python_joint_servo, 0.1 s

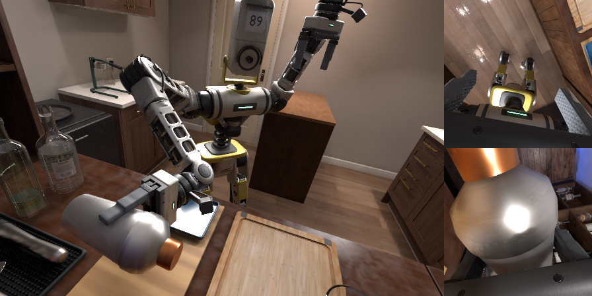R joints -46 136 16 97 -152 85 36, 543 -539 1165, 47 -88 1, 3 2 100, 77. L joints 160 5 -121 56 158 -115 47, 339 50 1403, 0 0 -100, 0 -100 0, 110. Torso joints 441. Base. Camera 806 -524 1465, -74 46 -48, 47 87 11
right.servo_j([-0.801, 2.377, 0.281, 1.697, -2.649, 1.481, 0.633])
right.gripper.move(0.077)
left.servo_j([2.792, 0.085, -2.108, 0.983, 2.761, -2.014, 0.829])
left.gripper.move(0.110)
torso.move(0.441)
base.move(0.000, 0.000, 0.000)

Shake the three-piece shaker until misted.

right.servo_j([-0.672, 2.268, 0.168, 1.789, -2.738, 1.465, 0.631])
right.gripper.move(0.067)
left.servo_j([2.796, 0.085, -2.107, 0.987, 2.763, -2.013, 0.833])
